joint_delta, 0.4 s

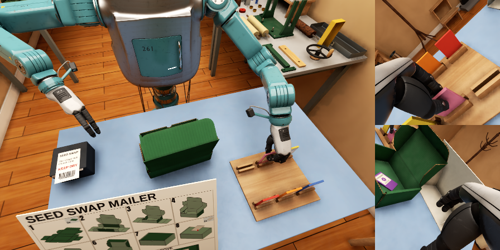R joints 124 84 -120 132 71 -37 22, 453 -259 182, 17 12 -98, 80 56 21, 91, tips 15 -6 124, 21 99 125, 4 100 126. L joints 50 39 -28 88 33 -76 28, 620 344 80, 0 0 -100, -99 -13 0, 1, tips 15 -38 124, 21 -54 125, 4 -54 125. Torso joints 256. Base. Camera 844 7 667, -56 9 -82, 16 99 0

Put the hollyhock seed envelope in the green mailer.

R500500500501500500501501t500500500i500500500m501499500 L581517526561556380484499t502481492i499512495m501507497 B500500500
